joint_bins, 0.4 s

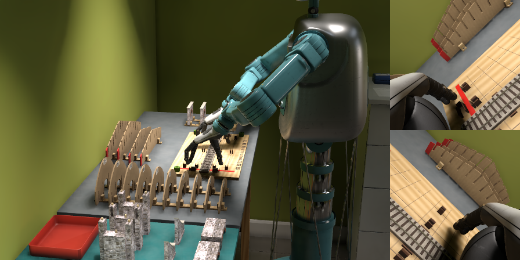R joints 53 23 -89 107 12 -82 86, 411 -36 33, -1 0 -100, 100 6 -1, 96, tips 16 -12 123, 23 103 125, 7 106 125. L joints 54 55 -91 122 12 -69 87, 402 215 40, 0 0 -100, -100 -4 0, 96, tips 15 12 123, 23 -102 125, 7 -106 125. Torso joints 367. Base. Camera 44 2187 817, 19 -93 -31, -98 -19 0

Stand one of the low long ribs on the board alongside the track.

141 130 134 120 142 136 119 195 128 141 129 128 118 129 128 117 128 140 112 135 108 147 129 116 188 128 113 130 128 141 129 128 139 128 128 128 128 128
